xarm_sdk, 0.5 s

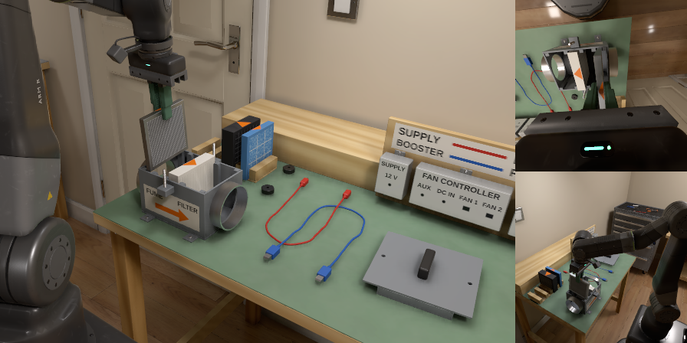R 472 126 223, 9 0 -100, -1 100 0, 11. Base. Camera -202 -552 588, 74 48 -47, 56 -82 4
arm.set_servo_cartesian([472.1, 125.8, 222.7, -180.0, 4.9, -179.5])
arm.set_gripper_position(87)
base.move(0.0, 0.0, 0.0)

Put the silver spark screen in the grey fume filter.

arm.set_servo_cartesian([475.1, 125.6, 196.7, -179.9, 2.8, -179.5])
arm.set_gripper_position(3)
